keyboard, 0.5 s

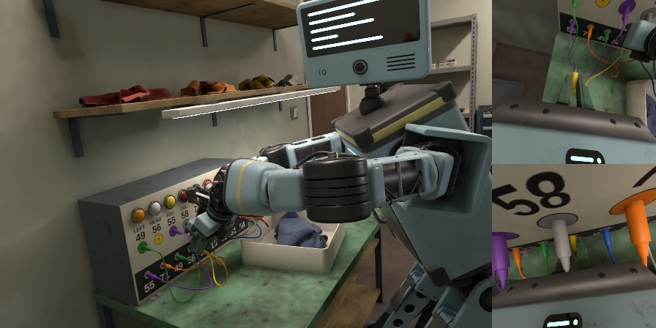R -217 474 1059, -44 85 29, 55 1 83, 11. L -152 379 833, -48 82 32, 56 0 83, 11. Base. Camera 560, -2 20 98, 99 10 0

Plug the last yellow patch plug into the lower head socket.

R> w1 x11 L> x11
